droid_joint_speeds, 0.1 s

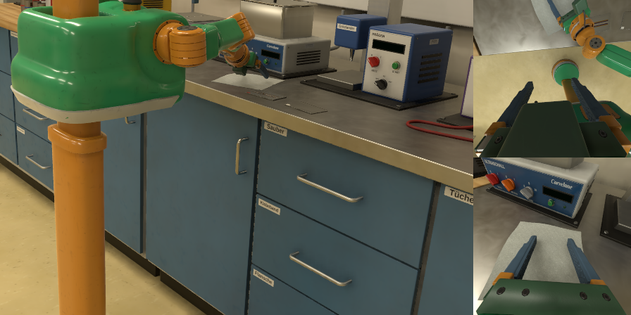R joints 96 -17 -123 50 -130 33 83, 573 135 873, 80 35 -49, 42 -91 2, 64. L joints 155 22 -131 59 -36 115 -153, 335 180 1099, 0 0 -100, 0 -100 0, 80. Torso joints 683. Camera -719 -1207 1265, 64 69 -34, 75 -66 6

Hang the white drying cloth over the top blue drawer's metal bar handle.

[-0.06, -0.02, -0.01, -0.05, -0.04, -0.02, 0.02, 0.20, 0.00, 0.00, 0.00, 0.00, 0.00, 0.00, 0.00, 0.00, 0.000]
